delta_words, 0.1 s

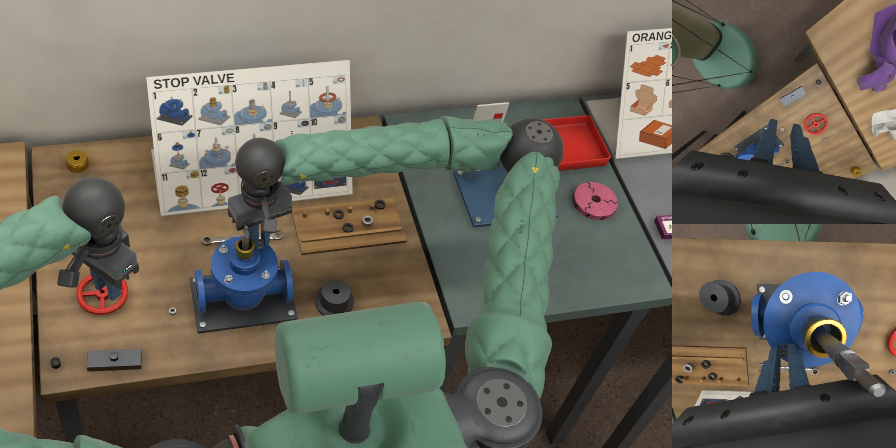R -3 1505 1118, 3 100 -6, -89 0 -45, 12. L -245 1343 884, 0 100 0, -80 0 60, 20. Base. Camera 2437, 8 79 61, 100 -10 0

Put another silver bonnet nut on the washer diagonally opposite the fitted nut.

R down 2 close 12 L right 0 B500500500
